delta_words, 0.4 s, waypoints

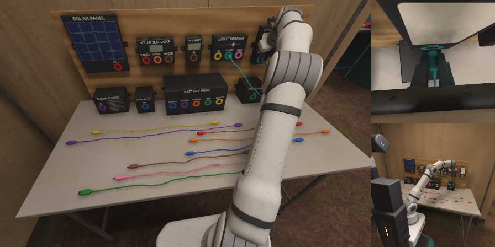R 382 317 783, 7 86 51, 97 -17 15, 13. Base. Head -8 44. Camera 550, 0 69 72, 100 0 0

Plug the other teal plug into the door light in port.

R left 3 away 17 tipaway 0 close 13 B500500500
